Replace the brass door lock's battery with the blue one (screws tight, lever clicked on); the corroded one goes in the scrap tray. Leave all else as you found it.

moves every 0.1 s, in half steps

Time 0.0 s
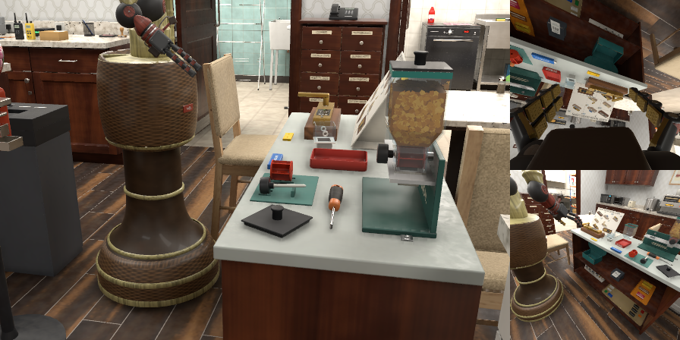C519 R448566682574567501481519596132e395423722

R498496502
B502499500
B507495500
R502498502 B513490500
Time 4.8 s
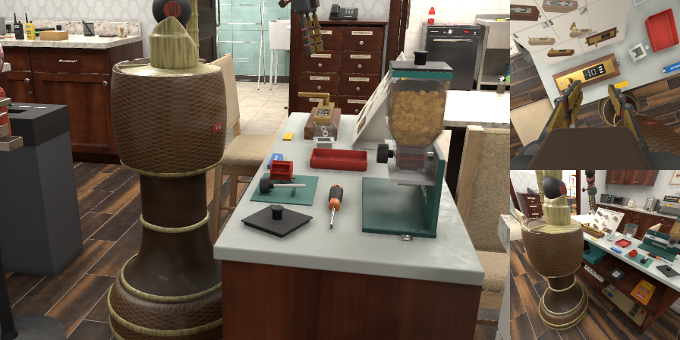C519 R547545711523597491457502410055e453409699

R527452603489462479500
R518458593492466483500
R511466569494474487500
R506476548499482490500
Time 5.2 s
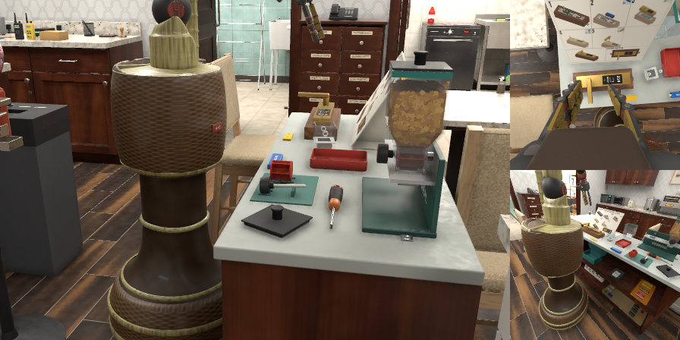C519 R551537730537593491479499402055e449408703

R501486524
R499494506502498498500
hold
hold
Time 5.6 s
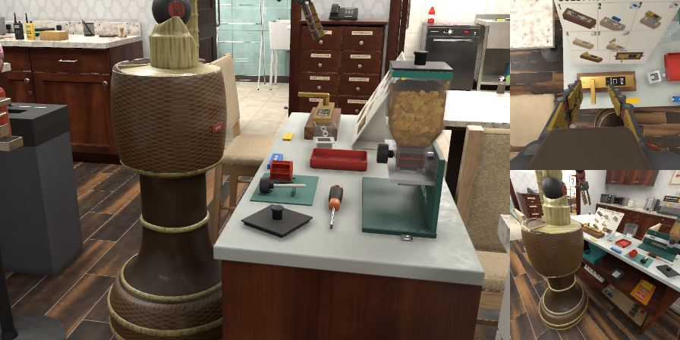C519 R551537732538592493482500402055e448408704

hold
hold
R496494499
R494494497
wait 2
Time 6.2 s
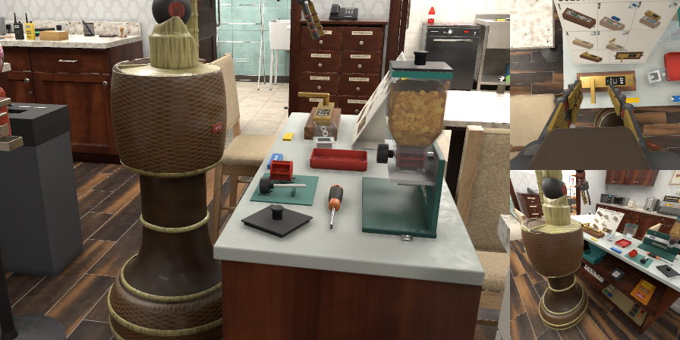C519 R551536731538592493481500402055e447408703

R498496498
hold
R498498500
R498506500e509508505
R496520499e509522505
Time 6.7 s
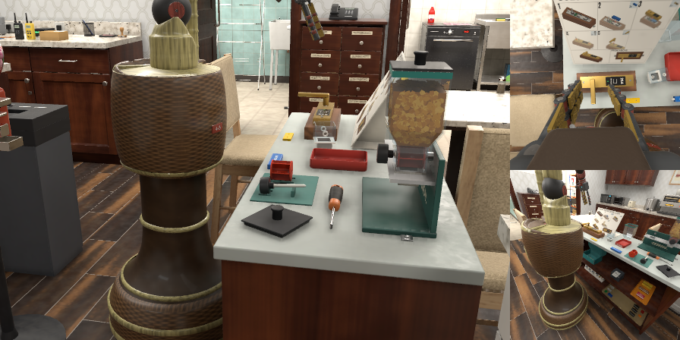C519 R551538731538592493481500402055e447409703

R496534499e511532505
R496540499e513536504
R498534498e509534505
R498528498e506534503
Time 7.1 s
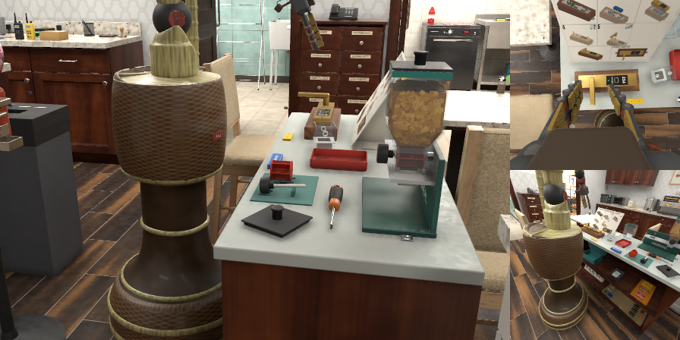C519 R551547731538592493481500402055e449416704

R496526500e504532501
R496526500e506532503
R498526500e506532503
R498528498e506534503
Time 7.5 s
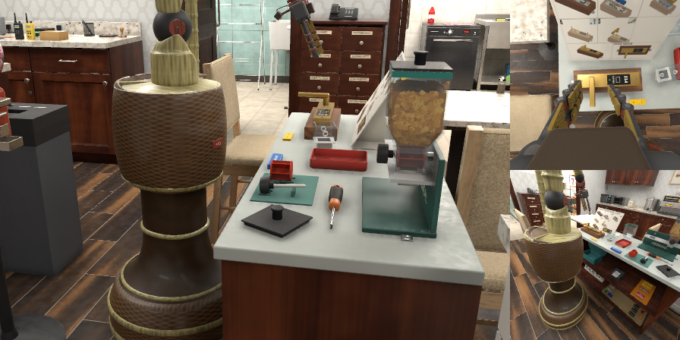C519 R551553731538592493481500402055e448422704

R496528499e506534503
R496526499e504532501
R498524500e504532503
R498526500e506532503
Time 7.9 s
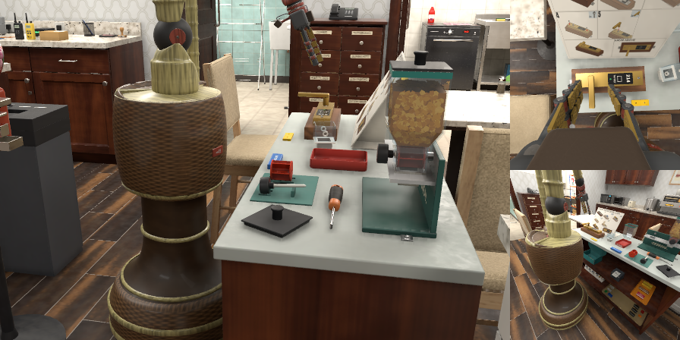C519 R551560731538592493481500402055e448429704

R498526500e506532503
R496526499e504532501
R496526499e504532501
R498528498e506532503
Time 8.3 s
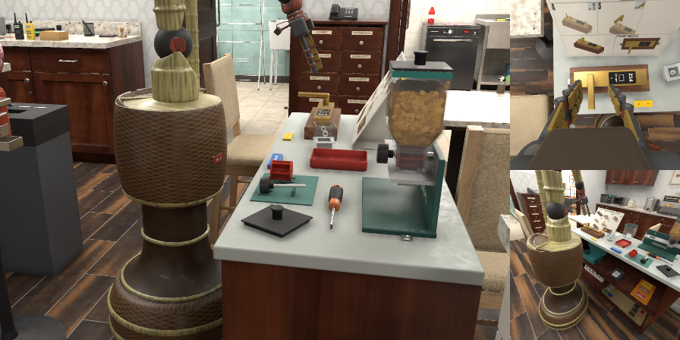C519 R551567731538592493481500402055e448436704

R498524498e504532501
R498512500e498528500
R498500500
hold
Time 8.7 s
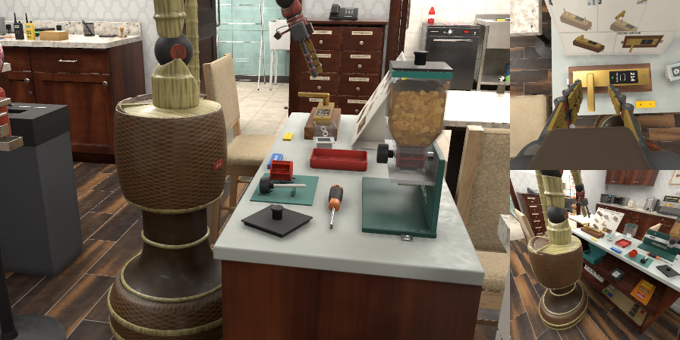C519 R551569731538592493481500402055e447441703

hold
hold
hold
R500506500
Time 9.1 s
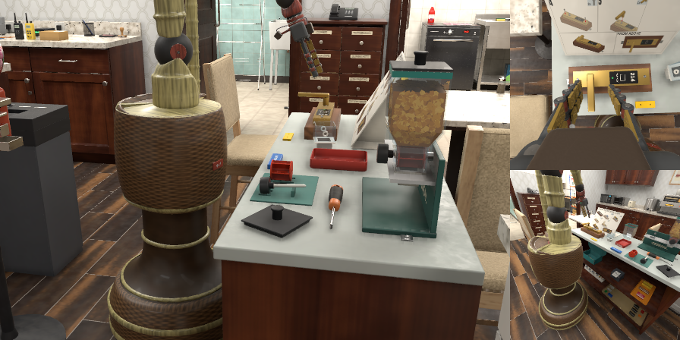C519 R551570731538592493481500402055e447441703

R506518503500500502500
R515534508501500506500
R522548511501500506500
R523554509500500504500
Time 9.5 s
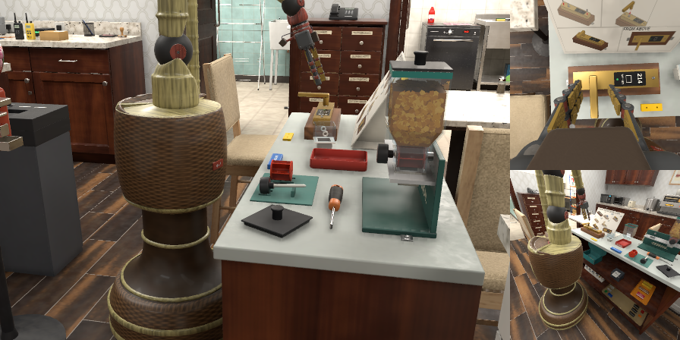C519 R555579733535594493481500402055e456444707

R521552505500498504500
R516546500
R514540496
R510530497
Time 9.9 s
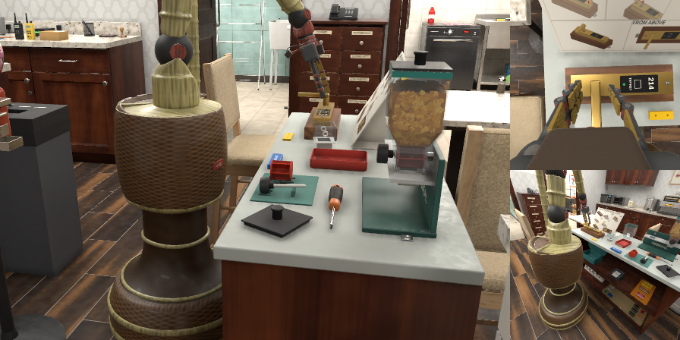C519 R560589734533594493482499402055e467448710

R506520497
R502508500
hold
hold
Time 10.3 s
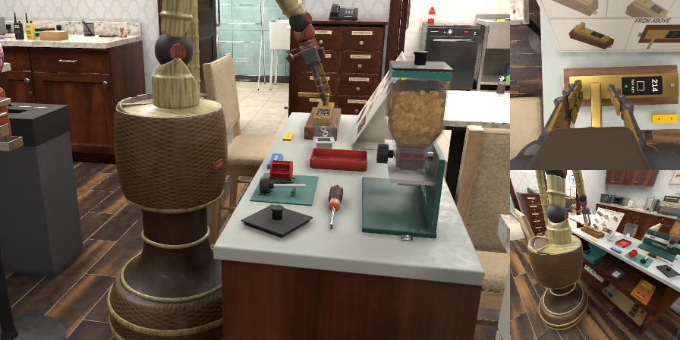C519 R561592734533594493482500402055e469450711

R496496499500500500460
R498496498500500500460
R498496498500500500460
hold
hold
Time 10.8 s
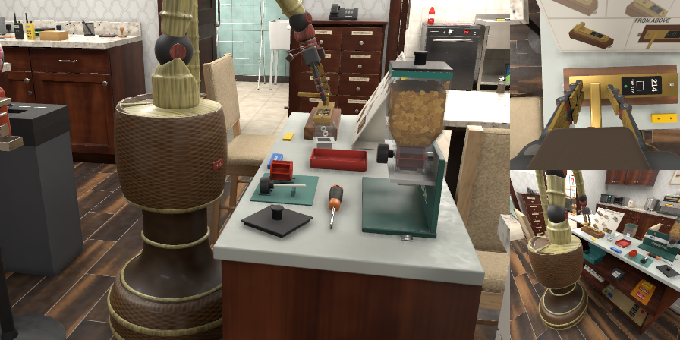C519 R560592733533594493482499402047e469450711

R498496500500500498460
R498496500500500498460
R496496500500500500465
hold
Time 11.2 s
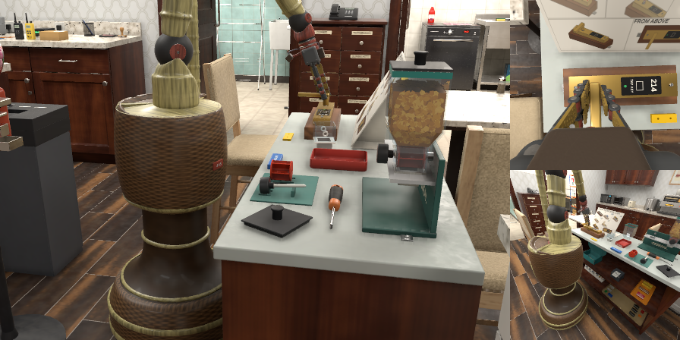C519 R560592733533594493482499402022e469450711

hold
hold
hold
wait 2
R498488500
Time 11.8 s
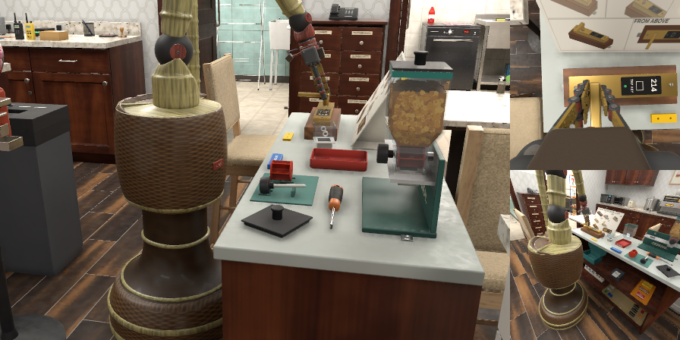C519 R560592733533594493482499402021e469450711

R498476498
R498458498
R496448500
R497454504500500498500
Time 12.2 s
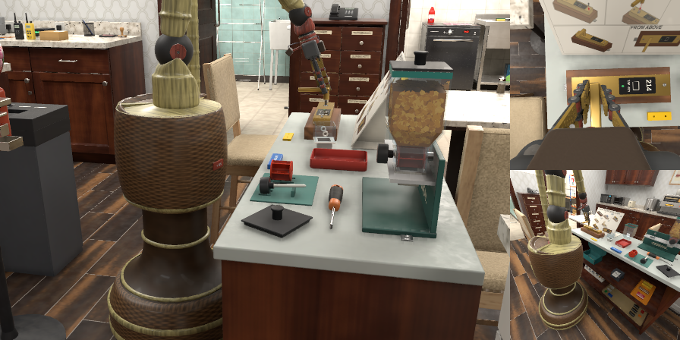C519 R560585733534594494482500402022e465447709

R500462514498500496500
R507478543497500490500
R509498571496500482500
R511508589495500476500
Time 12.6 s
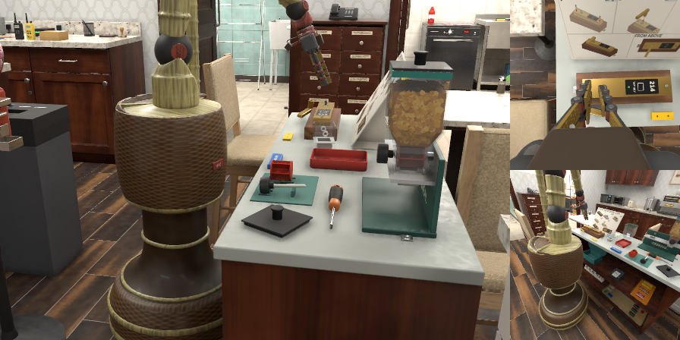C519 R562581742541591491482499402010e463447713

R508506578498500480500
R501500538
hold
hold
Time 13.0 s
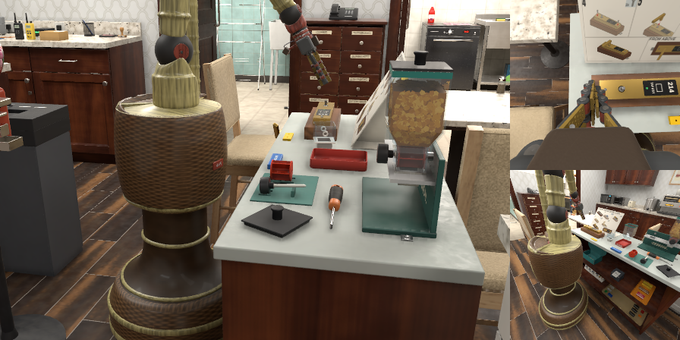C519 R563582753548587490482499402000e463450717

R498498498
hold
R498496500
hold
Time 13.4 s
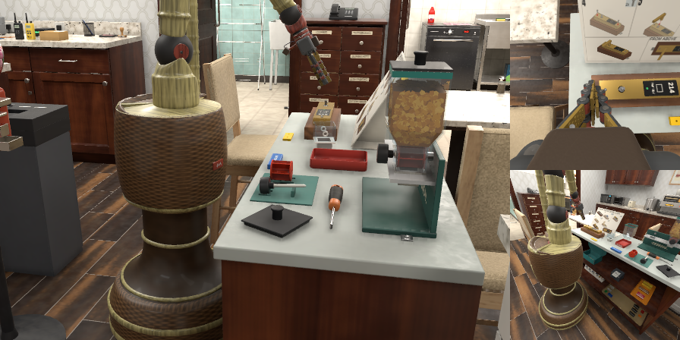C519 R563582753548587490482499402000e463450717

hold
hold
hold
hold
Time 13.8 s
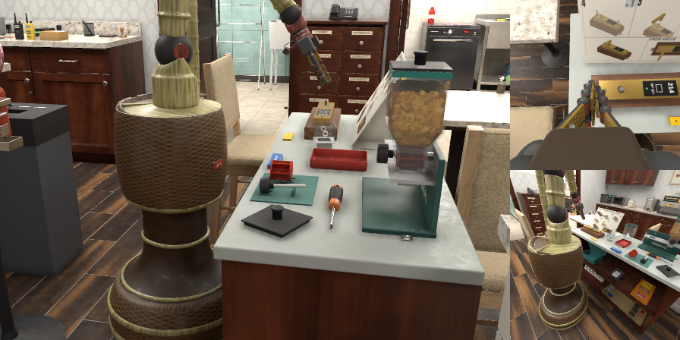C519 R563582752548587490482499402000e463450717

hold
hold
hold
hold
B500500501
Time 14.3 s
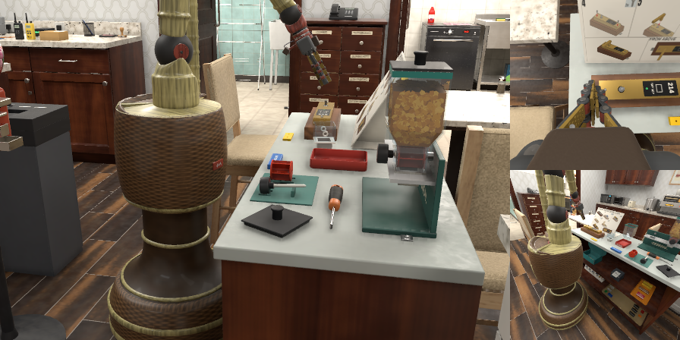C519 R563582752548587490482499402000e463450717

B500503509
B500507522
B499512535
B499516547
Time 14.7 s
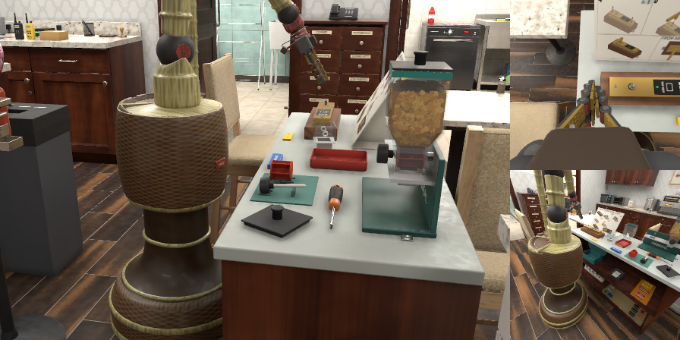C519 R561582763549587494488499401000e463450723

B499519557
B498521565
B497523571
B497525574
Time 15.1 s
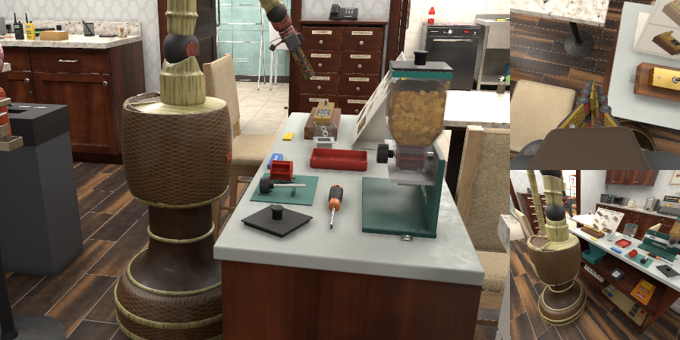C519 R549582798549587503507499400000e461450739

R496496499 B498525574
B498524571
B498522566
B498519558
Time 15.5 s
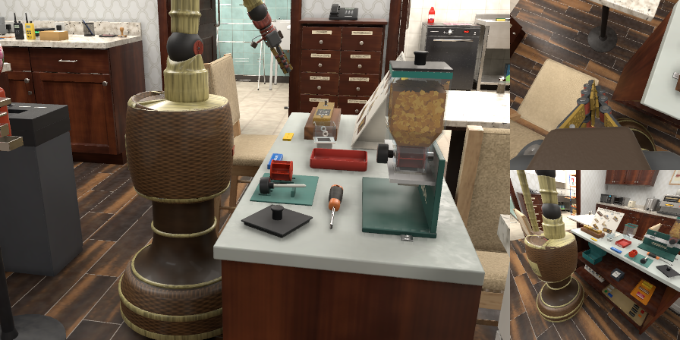C519 R529582833547587513528499404000e456450756

B499516549
B499512537
B499508524
B500504511
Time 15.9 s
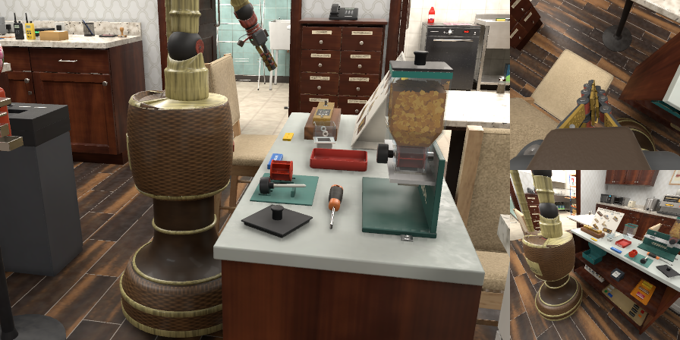C519 R514582850546587518539499408000e451450765

hold
hold
hold
hold
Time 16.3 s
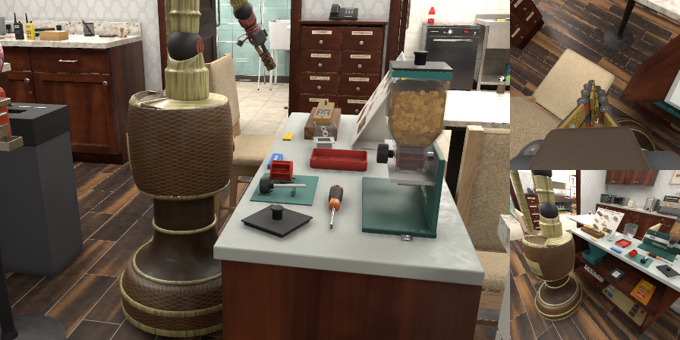C519 R514582850545587519540499408000e451450765

hold
R498504498e503510506
R500516496e503524506
R500532496e503538508
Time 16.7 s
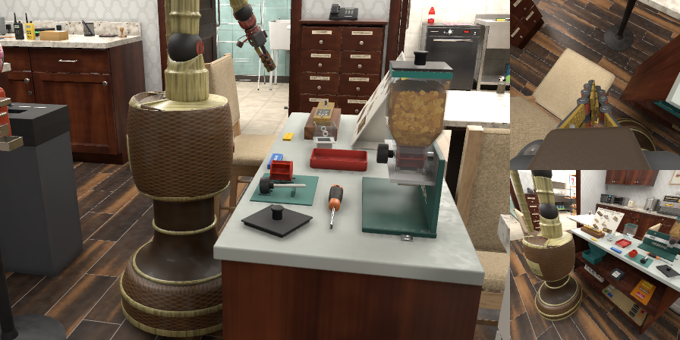C519 R514584850545587519540499408000e451452765

R498544498e503546510
R498550498e505550511
R498546498e503548510
R498538498e503546506
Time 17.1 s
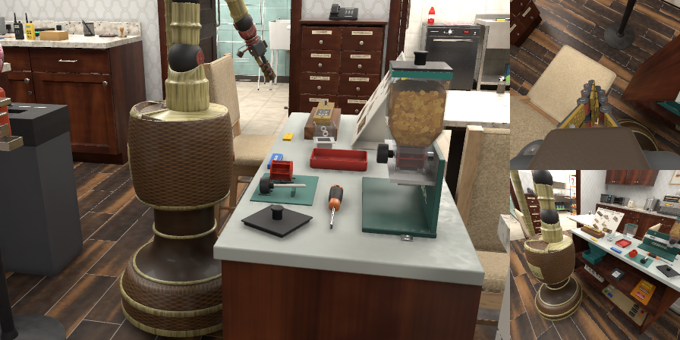C519 R514595850545587519540499408000e451462766

R498538498e503546506
R498538498e503546506
R500540498e503546506
R500536498e502544504
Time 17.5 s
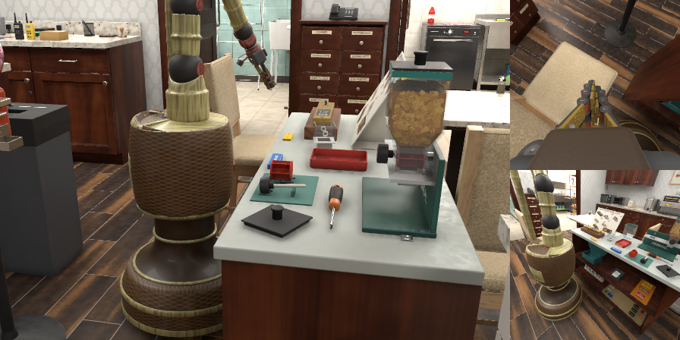C519 R514604850545587519540499408000e451472766

R498528496e500540500
R498512498e500526500
hold
hold
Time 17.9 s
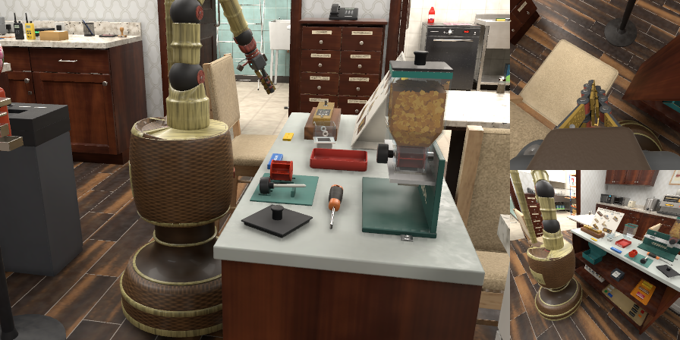C519 R514608850545587519540499408000e451477765

hold
hold
R496502497500498500540
R481518490497492506540
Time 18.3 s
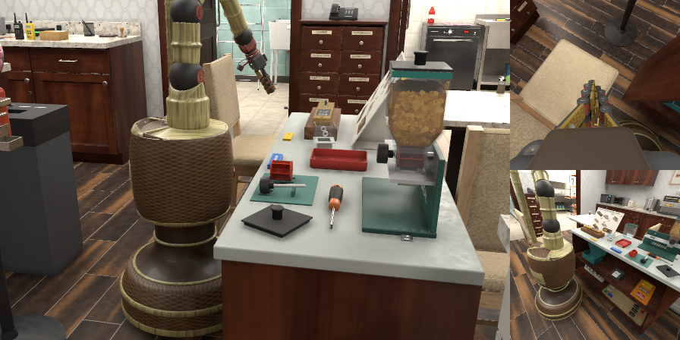C519 R514609850545587519540499409000e451477765

R460540483492484513540
R432568468485472522540
R409590453480462531540
R402598440478456535540
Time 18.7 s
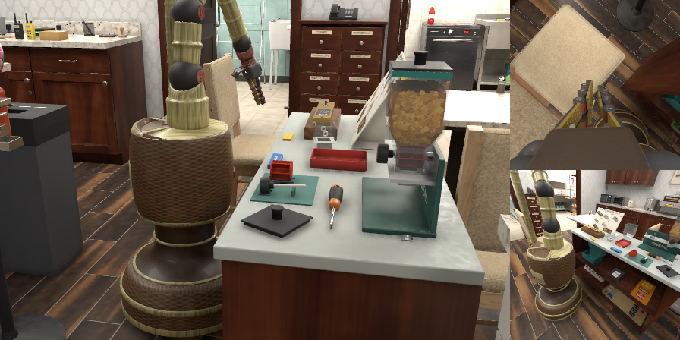C519 R500623843528595516558497418013e453477769

R405600431478454533540
R421602431481454527540
R442604437486456518540
R463608446493458509540
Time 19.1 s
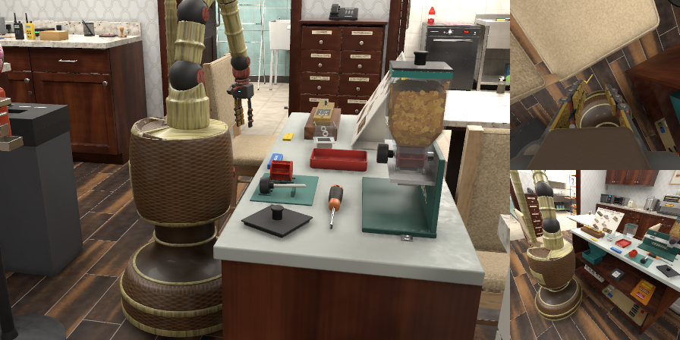C519 R484646829505600507582500443048e459484779

R478610454496460502540
R487612457498462498540
R489612461500462498540
R490612465500462498540
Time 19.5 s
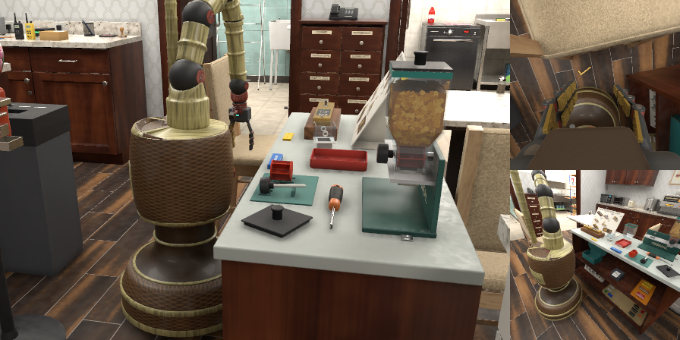C519 R480671820503600506595499470084e467500793

R492612469501464496540e540602566
R495614474503468496539e538610566
R500616482503472494500
R501616492505474493500
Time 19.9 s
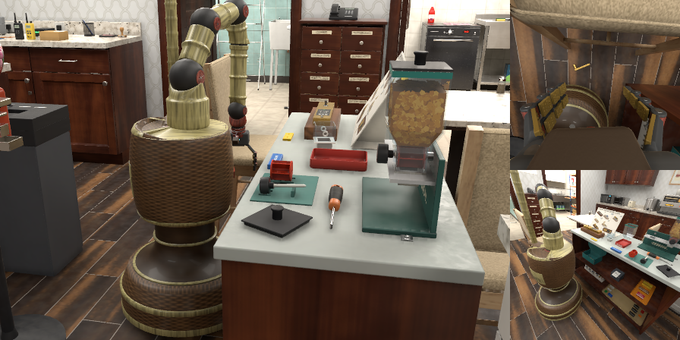C519 R479697815504600507600496494119e476523807

R504614498507478493500
R504614501507480493500
R505616505507480493500
R501614508509480493500
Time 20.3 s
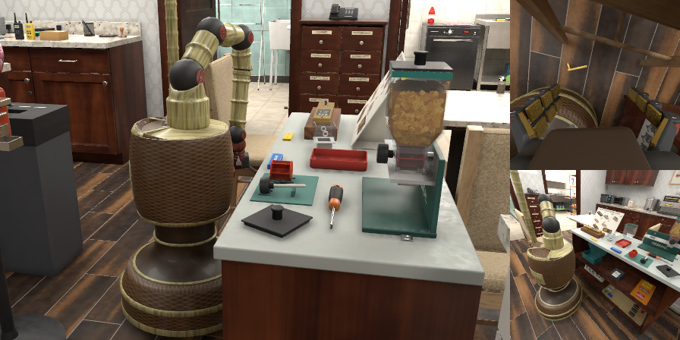C519 R480724815507599512599492511132e480550814

R497612508509482495500
R491606511512486499500
R486604514512488501500
R480600517512490502500
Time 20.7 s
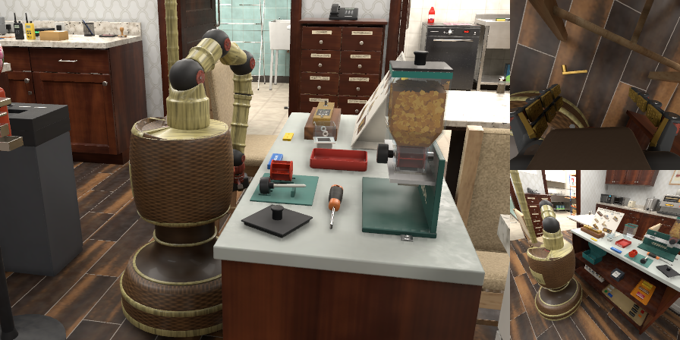C519 R479748817507598519597489522132e482576816

R474596519513492506500
R470592522515494510500
R466588522515496510500
R464586521514496512500
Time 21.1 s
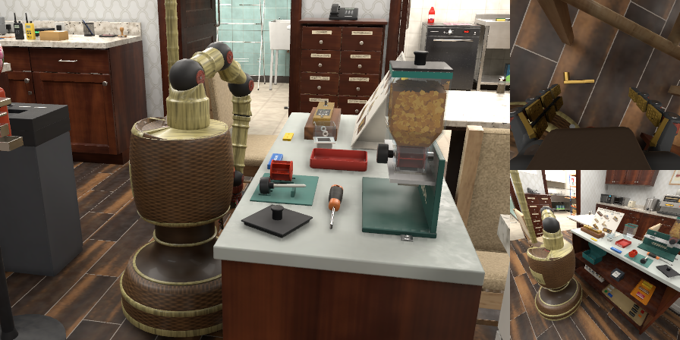C519 R472770821500596528596492526132e480599814

R464584521516496512500
R468580520516496512500
R468576518514496512500
R476558517511496509500
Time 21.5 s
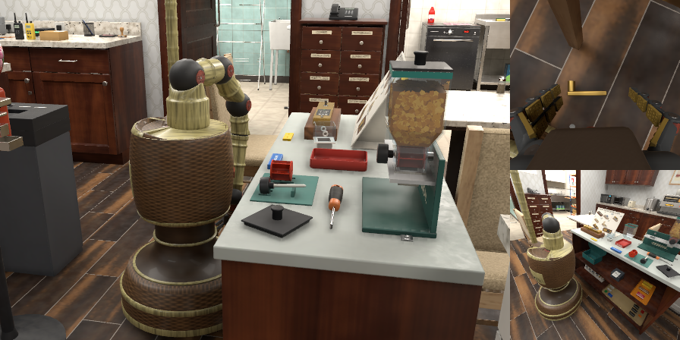C519 R465788825491592537596498528132e478620809

R483536510509498505500
R493514507504500503500
hold
R500496502
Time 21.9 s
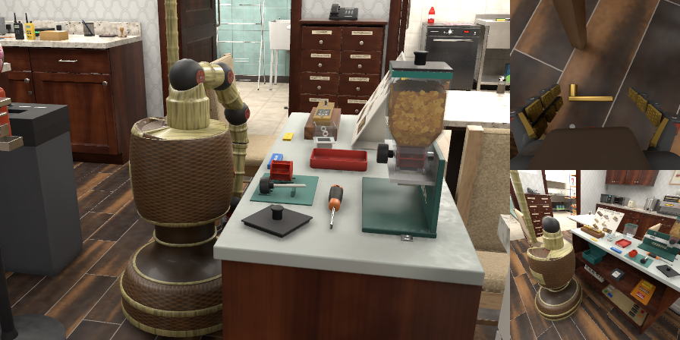C519 R463794826488591540596500529132e476626807

hold
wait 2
R500498502
R500498504
hold
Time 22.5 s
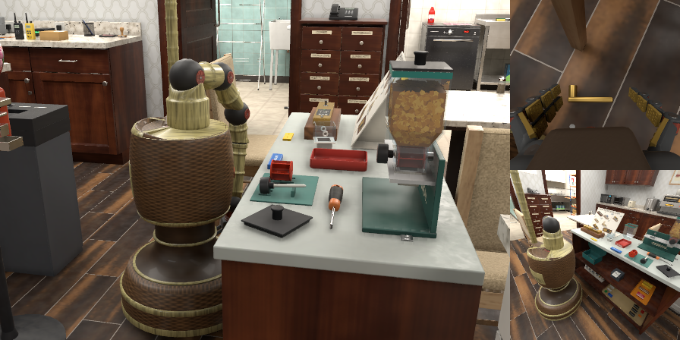C519 R463794827488591540596500529132e476626807

hold
R495504495
R493514491500502500500
R490522485500506500500
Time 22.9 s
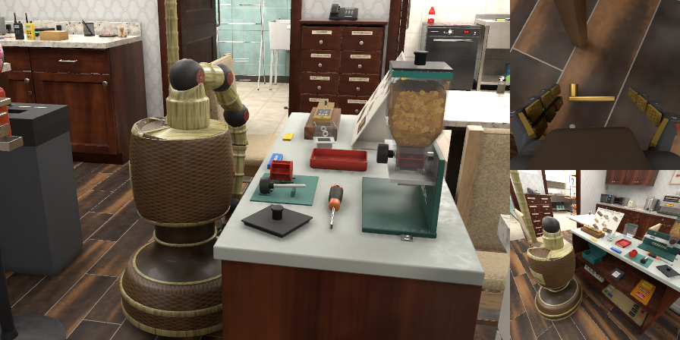C519 R462796825488591540596500528132e475628806

R490526485502506500500
R490526487
R495524491500502500500
R498522496
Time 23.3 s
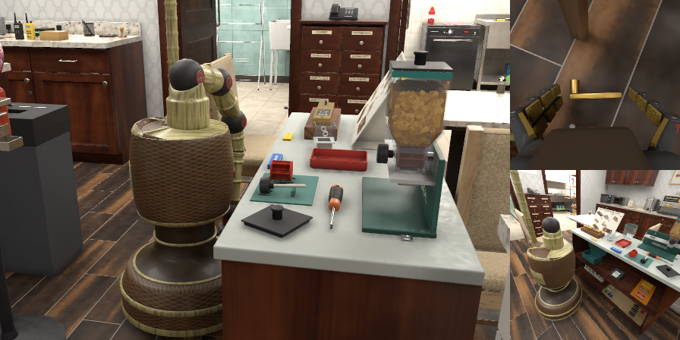C519 R460803823489591541597500525132e473635803

R500520500
R500516500
R500514500
hold
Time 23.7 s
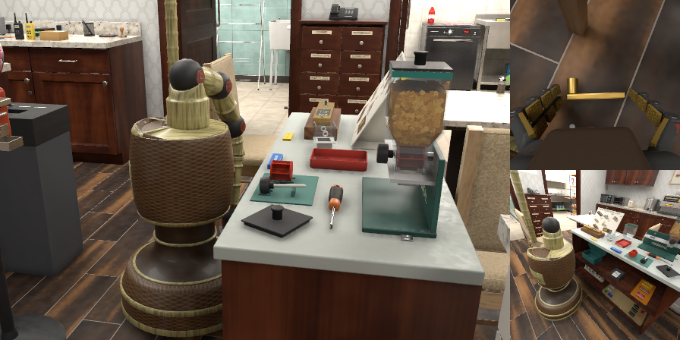C519 R460807823489591541597500525132e472639801

R500500500
hold
hold
R502496500
R502496498500500500460
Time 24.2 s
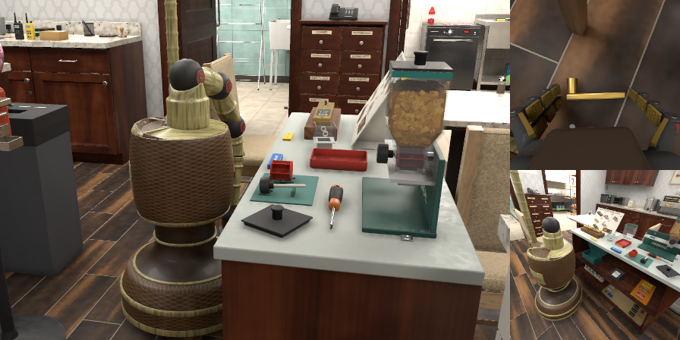C519 R460807823489591541597500525132e472639801

R500496498500500500460
R500496498500500498460
hold
hold
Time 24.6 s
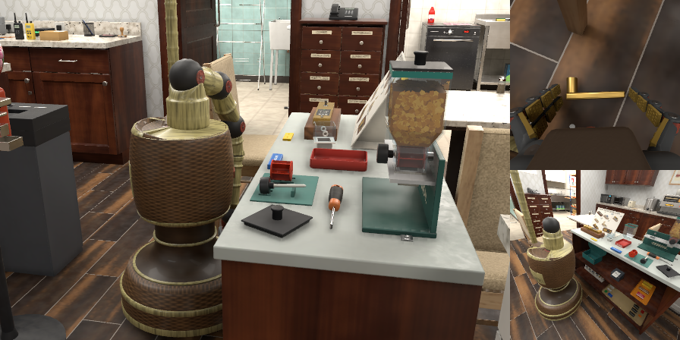C519 R460807823490591541597500525131e471639801

hold
R500498500500500500460
R500498500500500500460
R500498500500500500490
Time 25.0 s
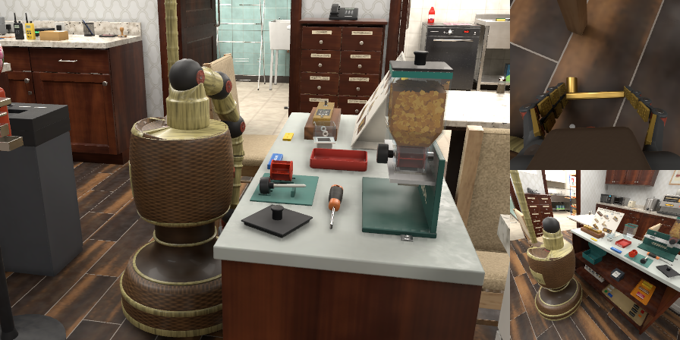C519 R460807822490591541597500525115e471639801

R500498500500500500490
R500498500500500500490
hold
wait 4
R500488500
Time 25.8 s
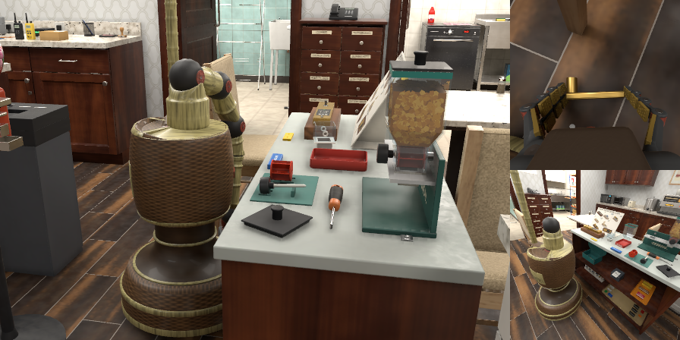C519 R460807822490591541597500525115e471639801

R500478502
R500468504
R500464504
R502466504
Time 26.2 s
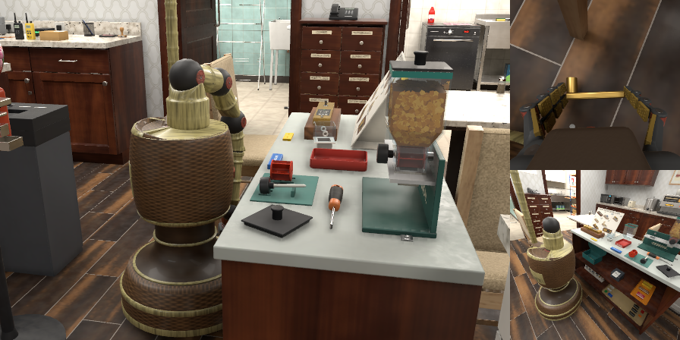C519 R460801823490591540597500525115e473634804

R502474502
R500484500
hold
hold
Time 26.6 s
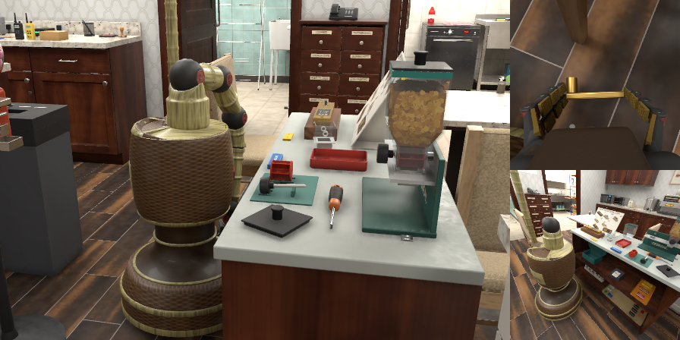C519 R461798823490591540597500525115e473631805

hold
R504486498
R512470497498502498500
R519448494493502495500
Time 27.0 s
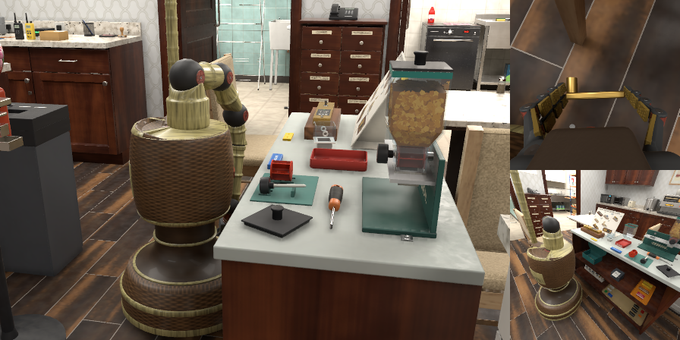C519 R462794823491591539597499524115e475628806

R527430491491500491500
R531418490489502489500
R533414488487502492500
R533412488487502490500
